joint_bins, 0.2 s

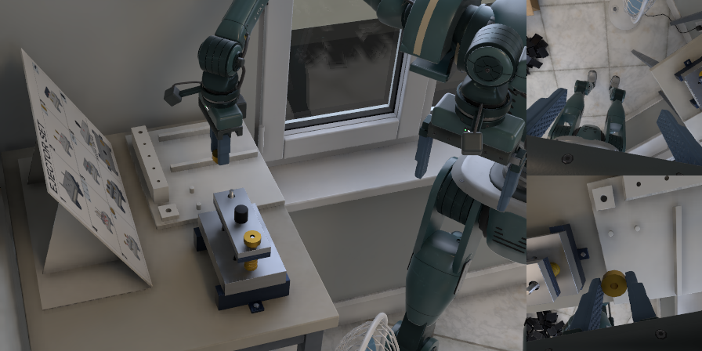R joints 49 110 -72 115 -86 66 -137, 264 -515 144, 0 1 -100, -60 -80 -1, 28. L joints 117 9 -88 88 -63 97 -98, 385 -35 389, 0 0 -100, 0 -100 0, 110. Torso joints 485. Base. Camera 1318 185 1171, -66 -38 -65, -53 85 4

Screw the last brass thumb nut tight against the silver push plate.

131 112 151 133 125 154 92 3 128 128 128 128 128 128 128 255 128 128 128 128
